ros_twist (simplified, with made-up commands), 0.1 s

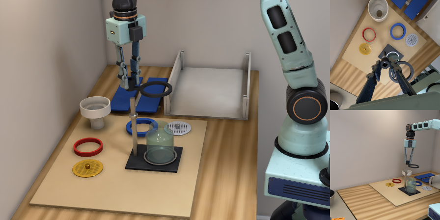R 513 93 267, 0 1 -100, -44 -90 -1, 27. Camera -86 1321 913, 33 -81 -48, -93 -36 -3

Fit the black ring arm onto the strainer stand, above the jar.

twist: {linear: {x: 0.000, y: 0.000, z: 0.000}, angular: {x: 0.00, y: 0.00, z: 0.00}}
gripper: {position: 0.018}
